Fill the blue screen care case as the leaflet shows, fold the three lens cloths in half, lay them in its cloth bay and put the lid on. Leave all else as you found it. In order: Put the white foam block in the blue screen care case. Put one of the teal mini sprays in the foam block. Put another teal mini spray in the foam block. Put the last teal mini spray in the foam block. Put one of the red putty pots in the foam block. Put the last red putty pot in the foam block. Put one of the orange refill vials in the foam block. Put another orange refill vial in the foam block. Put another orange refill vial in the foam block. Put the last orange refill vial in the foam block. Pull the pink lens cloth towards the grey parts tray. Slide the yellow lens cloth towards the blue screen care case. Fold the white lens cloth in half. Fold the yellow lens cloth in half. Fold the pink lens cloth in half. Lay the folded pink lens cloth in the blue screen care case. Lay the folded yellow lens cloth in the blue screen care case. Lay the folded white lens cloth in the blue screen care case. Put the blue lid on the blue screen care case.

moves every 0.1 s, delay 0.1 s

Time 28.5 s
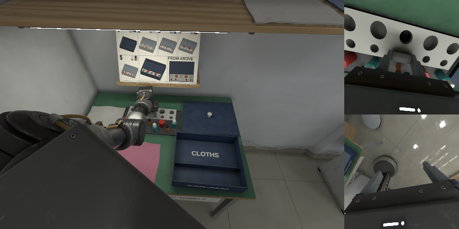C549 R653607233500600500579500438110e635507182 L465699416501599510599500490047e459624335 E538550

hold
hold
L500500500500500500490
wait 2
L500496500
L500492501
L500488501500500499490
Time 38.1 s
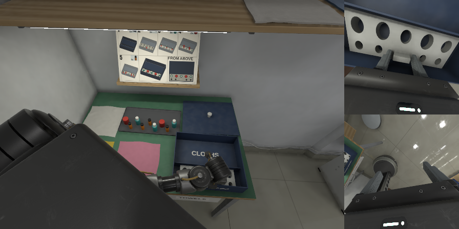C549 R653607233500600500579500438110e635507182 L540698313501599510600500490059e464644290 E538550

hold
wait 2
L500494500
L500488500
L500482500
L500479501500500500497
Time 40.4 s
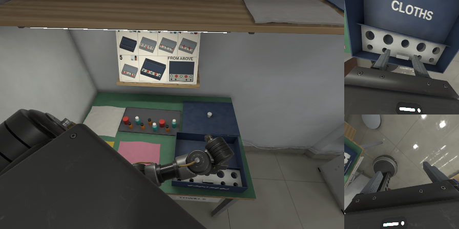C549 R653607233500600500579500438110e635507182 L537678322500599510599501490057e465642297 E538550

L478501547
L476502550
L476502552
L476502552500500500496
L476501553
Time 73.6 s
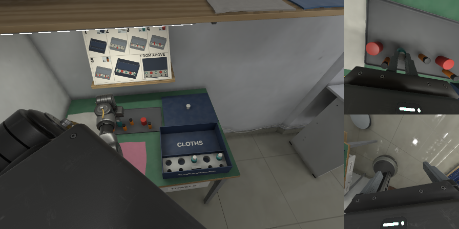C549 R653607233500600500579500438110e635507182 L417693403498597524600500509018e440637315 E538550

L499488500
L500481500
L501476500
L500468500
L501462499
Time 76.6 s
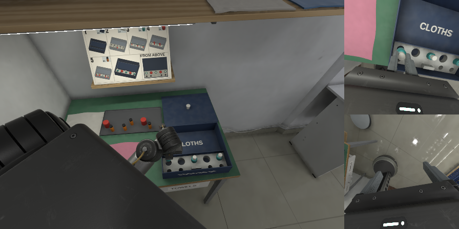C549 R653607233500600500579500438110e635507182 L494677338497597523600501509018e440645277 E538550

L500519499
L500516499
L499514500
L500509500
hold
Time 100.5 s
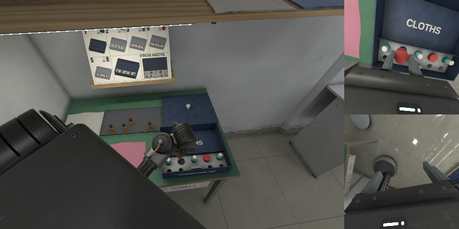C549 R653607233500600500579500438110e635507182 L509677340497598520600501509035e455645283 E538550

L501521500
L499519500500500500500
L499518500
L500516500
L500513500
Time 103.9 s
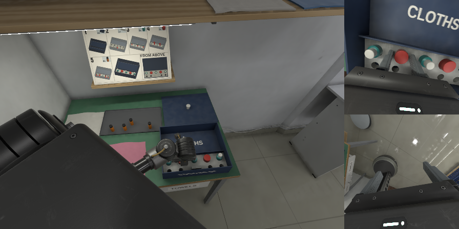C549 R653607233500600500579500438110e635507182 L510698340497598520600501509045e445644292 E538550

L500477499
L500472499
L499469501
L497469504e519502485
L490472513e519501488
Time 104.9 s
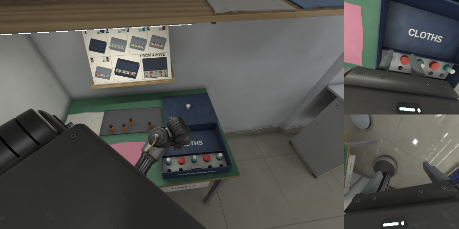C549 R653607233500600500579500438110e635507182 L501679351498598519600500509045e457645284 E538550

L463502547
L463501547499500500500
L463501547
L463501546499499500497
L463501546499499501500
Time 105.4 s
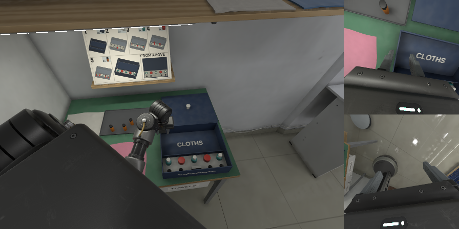C549 R653607233500600500579500438110e635507182 L484679373499599516600500508042e459643295 E538550

L463501546499500500500
L466504542499500500500
L471509536
L480518526
L487526516500500500500
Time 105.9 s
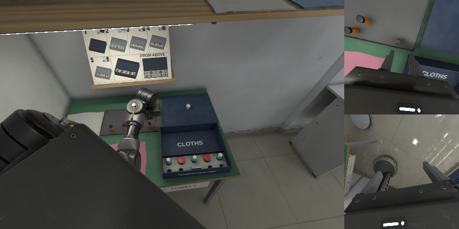C549 R653607233500600500579500438110e635507181 L468681393499599514600500509039e455639311 E538550

L494527507
L497524503
L499521500
L499519500
L500516499
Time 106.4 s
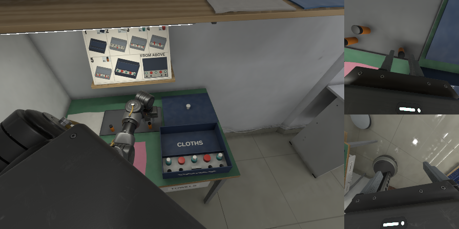C549 R653607233500600500579500438110e635507181 L465693398498599513600500509039e449637316 E538550

L500514500
hold
L500504500
hold
hold
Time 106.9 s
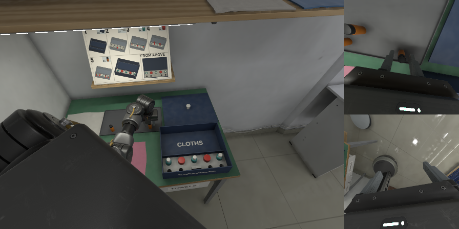C549 R653607233500600500579500438110e635507181 L465698398498599514600500509039e448637316 E538550

hold
L500499500500500500494
hold
L500500500
L500500500500500500494
hold
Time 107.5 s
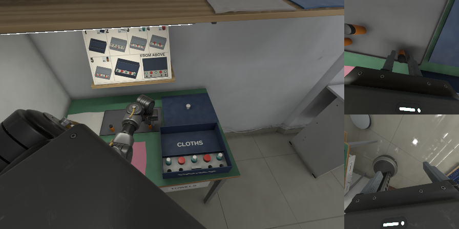C549 R653607233500600500579500438110e635507182 L465698398498599514600500509033e448637316 E538550

L500500500500500500494
hold
L500500500500500500494
hold
hold
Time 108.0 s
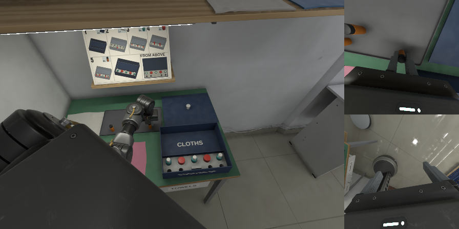C549 R653607233500600500579500438110e635507182 L465698398498599514600500509019e448637316 E538550

hold
L500500500500500500494
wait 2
L499494500
L499488500
L500482500
L501477500
L501470500
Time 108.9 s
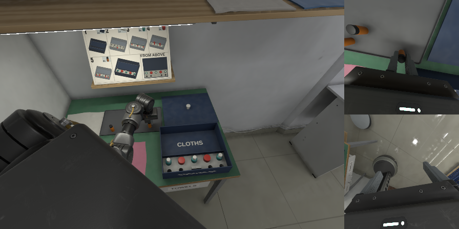C549 R653607233500600500579500438110e635507181 L465695398499599514600500509019e449637315 E538550

L501464499
L503460498
L508462494
L521472486
L534486478e520504487
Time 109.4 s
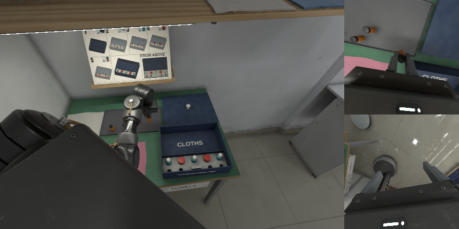C549 R653607233500600500579500438110e635507182 L466678397499599514600500509019e456637315 E538550

L544496472e518505482
L547500469e516505480
L548501468e514505480
L547502468
L548501469
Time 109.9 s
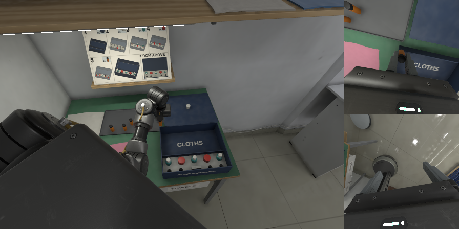C549 R653607233500600500579500438110e635507182 L484675384498599514600501509019e463640307 E538550

L548501469
L547501469
L548501469
L548501469
L547501469
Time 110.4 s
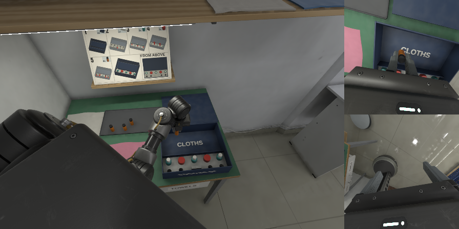C549 R653607233500600500579500438110e635507182 L507675369498599514600501509019e467641301 E538550

L547501469
L548500469
L547500469
L547501469499500500500
L547501469
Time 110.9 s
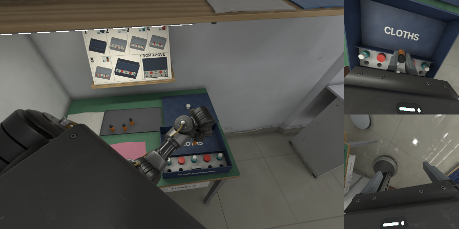C549 R653607233500600500579500438110e635507182 L529676355498599514600501509019e473640300 E538550

L548501469
L546500470
L545500471
L539500474
L534503477
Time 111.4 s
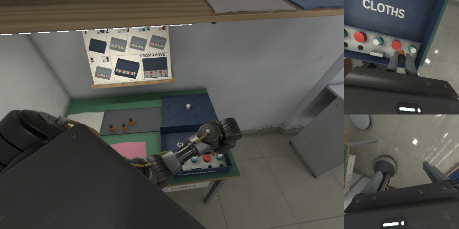C549 R653607233500600500579500438110e635507182 L551676340497599513600501509019e484636301 E538550

L522510485
L513518491
L504522497
L501521500
L500519501
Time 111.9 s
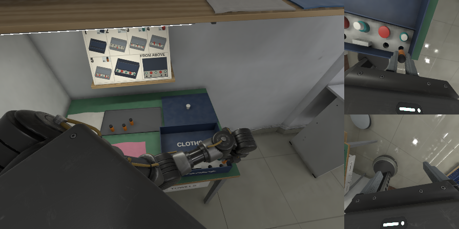C549 R653607233500600500579500438110e635507182 L561682333497599513600501509019e490633301 E538550

L500517500
L499515499
L500513499
L499508500
hold
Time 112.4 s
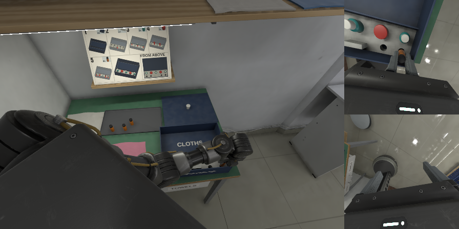C549 R653607233500600500579500438110e635507182 L561690333498599513600501509019e489633302 E538550

hold
L500500500
hold
L500501500
L501502499
L501503499
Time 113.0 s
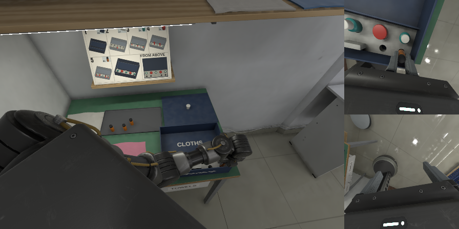C549 R653607233500600500579500438110e635507182 L561691333498599513600501509019e489633302 E538550

L501503499
L500503500
L500504500
L499505500
L499505500
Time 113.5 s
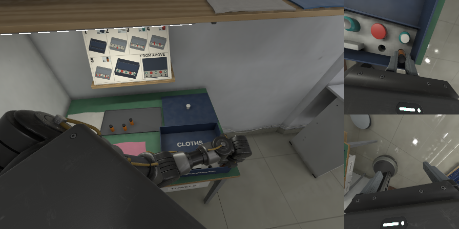C549 R653607233500600500579500438110e635507182 L562693333498599513600501509019e489633303 E538550

L499506500
L500508500
L500509500
L500508500
L500507500
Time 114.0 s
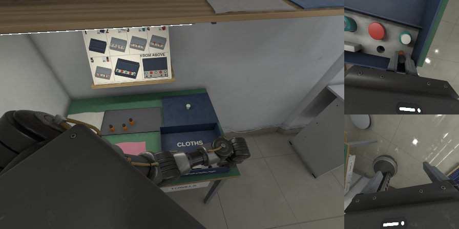C549 R653607233500600500579500438110e635507182 L562696333498599513600501509019e489633303 E538550

L500506500e501498504
L499504500
hold
hold
L500500500
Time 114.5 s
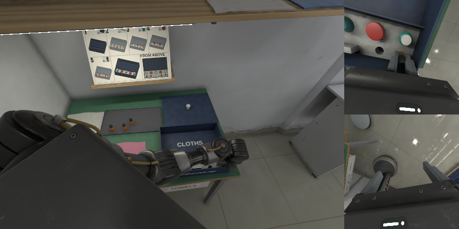C549 R653607233500600500579500438110e635507181 L562698333498599513600501509019e490632304 E538550

hold
L500500500500500500510
L500500500500500500506
hold
hold
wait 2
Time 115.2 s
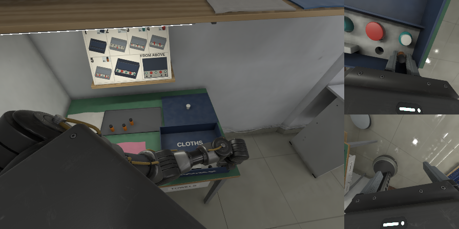C549 R653607233500600500579500438110e635507182 L562698333498599513600501509025e490632304 E538550

L500494500
L500487500
L500479500
L499474500
L499470501
L497469503
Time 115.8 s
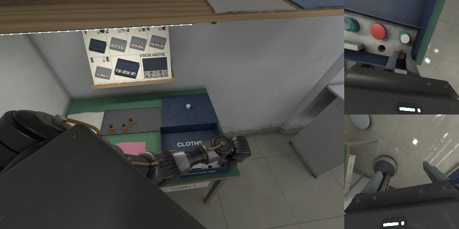C549 R653607233500600500579500438110e635507182 L562692333498599513600501509025e489633303 E538550

L490471508
L480475515
L467485522
L457493526500500500503
L450499527
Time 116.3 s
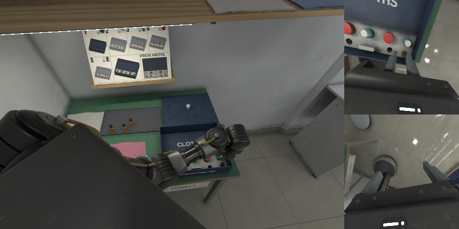C549 R653607233500600500579500438110e634507182 L555679338498599513600500509025e486635301 E538550

L449500528
L450501528
L450501528e479507495
L450501527e482506495
L449501527
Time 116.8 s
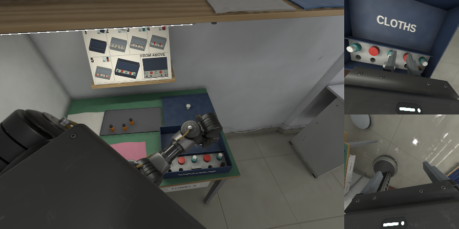C549 R653607233500600500579500438110e635507182 L532679351499599513600500509028e474640298 E538550

L449501527500500501503
L449501528
L450501528
L450501528
L450500528501500500500
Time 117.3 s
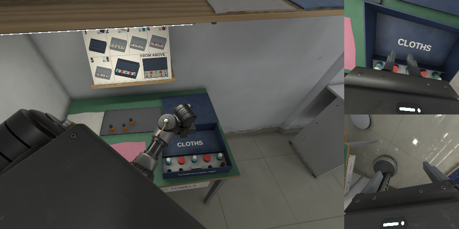C549 R653607233500600500579500438110e635507182 L508679364498599512600501509031e466642297 E538550

L450500527
L449500527
L449500527500500501503
L450500528
L450501528501500500504
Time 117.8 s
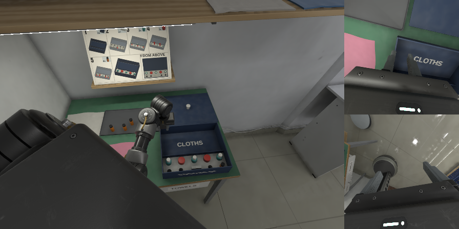C549 R653607233500600500579500438110e635507182 L485680377499599513600500509031e461642300 E538550

L450501528
L450500527
L449500527
L450500527
L450501527500499501503
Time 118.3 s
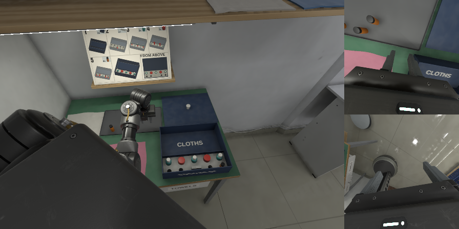C549 R653607233500600500579500438110e635507182 L461680391499599514600500508035e456640309 E538550

L451501527
L456505524
L463510520
L475519513
L485525508e479495507
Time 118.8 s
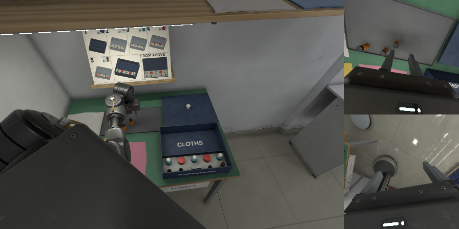C549 R653607233500600500579500438110e635507181 L440682402498599513600500509038e445635320 E538550

L494527503e483497503
L497523501
L499519500
L500517500
L500515500
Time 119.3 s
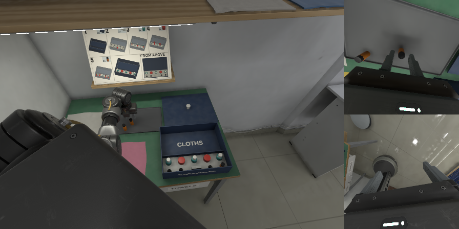C549 R653607233500600500579500438110e635507181 L435693405498599513600501509038e438633322 E538550

L500513499
L499508500
hold
L500501500
hold
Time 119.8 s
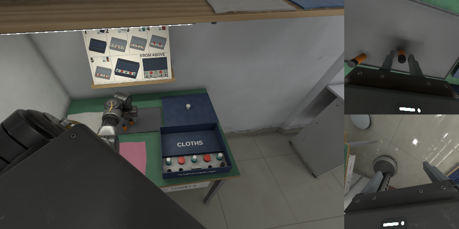C549 R653607233500600500579500438110e635507181 L435698405498599514600501509038e436633322 E538550

hold
hold
L500500500500500500494
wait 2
L499499500500500500494
hold
L500499500500500500494
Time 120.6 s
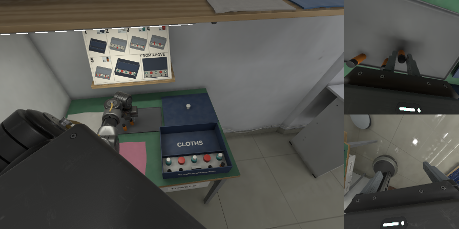C549 R653607233500600500579500438110e635507182 L435698405498599514600501509027e436633322 E538550

hold
L500500500500500500494
hold
hold
hold
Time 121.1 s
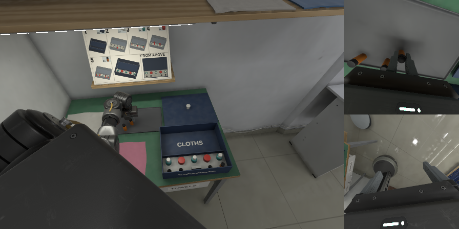C549 R653607233500600500579500438110e635507182 L435698405498599514600501509019e436633322 E538550

L500500500500500500494
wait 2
L500495500
L500489500
L500481500
L500475500
L500467500
L502462499
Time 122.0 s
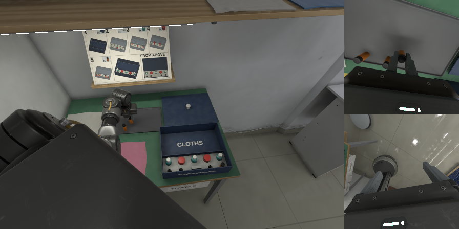C549 R653607233500600500579500438110e635507181 L435692405498599514600501509019e438633322 E538550

L505459497
L511462493
L524473485
L537488476
L546497471
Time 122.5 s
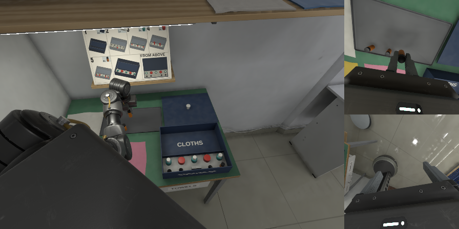C549 R653607233500600500579500438110e635507181 L439675402498599514600500509019e448634321 E538550

L549500469
L550501468
L550502468
L549502468e520507474
L549501469
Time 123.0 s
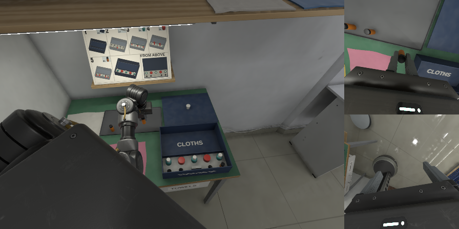C549 R653607233500600500579500438110e635507182 L461675388498599514600501510019e459640308 E538550

L548501469
L548501469
L549501468
L549500469
L549501468499501500500
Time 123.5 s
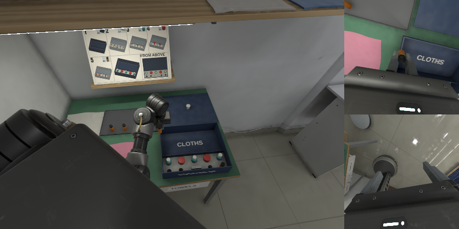C549 R653607233500600500579500438110e635507182 L484675373498599514600501510019e465642296 E538550

L549501469
L549501469e512499490
L549501469
L549501469
L548501469
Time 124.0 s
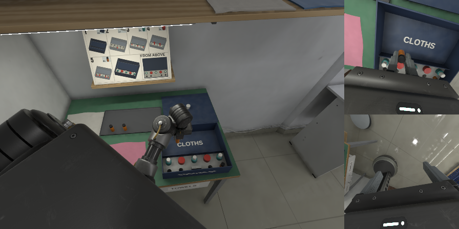C549 R653607233500600500579500438110e635507182 L508675358497599513600501509019e469642291 E538550

L549500469
L549500469
L549500469
L547501470
L543501472
